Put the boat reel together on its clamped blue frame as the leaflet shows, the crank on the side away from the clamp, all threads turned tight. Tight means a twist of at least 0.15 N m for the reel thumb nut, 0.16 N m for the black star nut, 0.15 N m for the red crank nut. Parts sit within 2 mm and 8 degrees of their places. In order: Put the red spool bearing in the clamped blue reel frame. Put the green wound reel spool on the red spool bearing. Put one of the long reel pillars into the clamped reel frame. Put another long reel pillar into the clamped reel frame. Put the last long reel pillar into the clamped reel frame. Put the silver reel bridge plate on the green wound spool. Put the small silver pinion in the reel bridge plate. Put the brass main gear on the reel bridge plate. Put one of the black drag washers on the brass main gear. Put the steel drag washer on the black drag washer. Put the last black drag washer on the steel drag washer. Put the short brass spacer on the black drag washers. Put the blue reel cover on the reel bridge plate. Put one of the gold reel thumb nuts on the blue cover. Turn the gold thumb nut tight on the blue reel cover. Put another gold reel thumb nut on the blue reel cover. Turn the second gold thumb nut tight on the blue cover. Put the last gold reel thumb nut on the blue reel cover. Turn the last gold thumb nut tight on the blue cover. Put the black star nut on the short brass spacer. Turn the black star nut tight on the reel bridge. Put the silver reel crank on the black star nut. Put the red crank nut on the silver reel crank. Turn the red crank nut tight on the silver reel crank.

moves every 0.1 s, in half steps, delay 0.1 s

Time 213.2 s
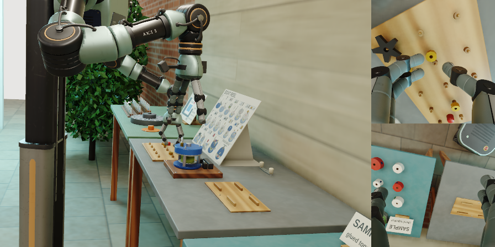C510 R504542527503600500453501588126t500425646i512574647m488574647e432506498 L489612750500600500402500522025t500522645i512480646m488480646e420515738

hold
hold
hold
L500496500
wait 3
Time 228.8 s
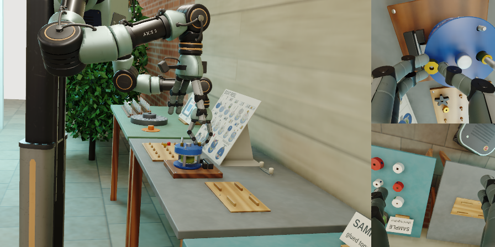C510 R504542527503600500453501588126t500425646i512574647m488574647e432506497 L520597698500600500400500508011t500515645i512486646m488486646e440537700

L498498504500622500500
L498498504500622500500
L500498503500624500500
L500498503500620500500
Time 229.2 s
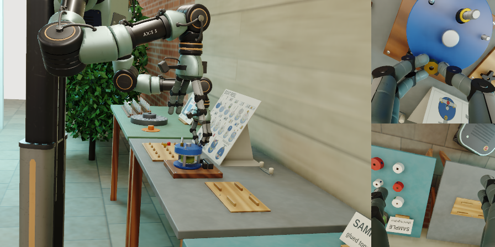C510 R504542527503600500453501588126t500425646i512574647m488574647e432506497 L520597698500600500441500581011t500514645i512486646m488486647e440537700

L500498503500624500500
L501498502500624500500
L501498502500622500500
L500498500500622500500
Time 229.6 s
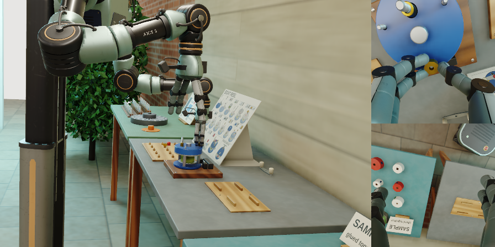C510 R504542527503600500453501588126t500425646i512574647m488574647e432506497 L520597698500600500525500597011t500515645i512486646m488486647e441537700

L500498500500620500500
L500498500500622500500
L498498501500612500500
L498498501499572498500
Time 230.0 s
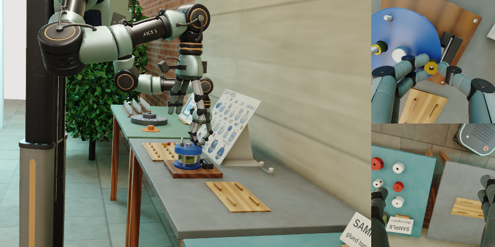C510 R504542527503600500453501588126t500425646i512574647m488574647e432506497 L521597698500600500590500544011t500515645i512486646m488486647e441537700

L498498501499530498500
L498498501500506500500
hold
hold
